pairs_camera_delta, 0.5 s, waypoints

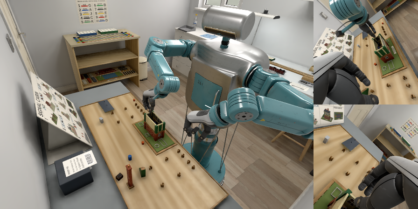R -40 21 869, -9 79 61, -57 -54 62, 14, tips 15 32 125, 21 62 126, 4 61 125. L 135 112 615, -4 81 59, 80 38 -46, 12, tips 15 -27 125, 15 -66 126, 7 -43 74. Base. Camera 680, 4 -81 -59

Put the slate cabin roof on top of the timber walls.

R: position x=-11 y=-9 z=+2 grip=+16 thumb thumb_x=+0 thumb_y=-10 thumb_z=+0 index index_x=+0 index_y=+10 index_z=+0 middle middle_x=+0 middle_y=+10 middle_z=+0 | L: position x=+0 y=+0 z=+0 rotation rx=-0.1 ry=-0.1 rz=+0.0 grip=-1 thumb thumb_x=+0 thumb_y=+0 thumb_z=+0 index index_x=+0 index_y=+0 index_z=+0 middle middle_x=+0 middle_y=+0 middle_z=-1 | base forward=+1 left=+0 turn_left=+0.0
